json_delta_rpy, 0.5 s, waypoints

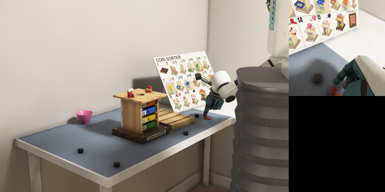R 244 -625 32, 33 -6 -94, -17 -98 0, 13, tips 15 27 124, 15 66 125, 6 44 75, -10 40 66, -21 39 60. Base. Camera 209 998 516, 19 -95 -24, -98 -20 -1

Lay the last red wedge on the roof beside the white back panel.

{"arm": {"position": {"x": 0.2, "y": 1.0, "z": -14.7}, "rotation": {"roll": 0.1, "pitch": -0.1, "yaw": 0.0}, "index": {"index_x": -0.5, "index_y": 0.6, "index_z": -0.1}, "middle": {"middle_x": -0.1, "middle_y": -0.1, "middle_z": 0.1}, "ring": {"ring_x": -0.1, "ring_y": -0.1, "ring_z": -0.7}, "little": {"little_x": 0.2, "little_y": 0.0, "little_z": -0.3}}, "base": {"forward": 0.1, "left": -0.1, "turn_left": 0.0}}
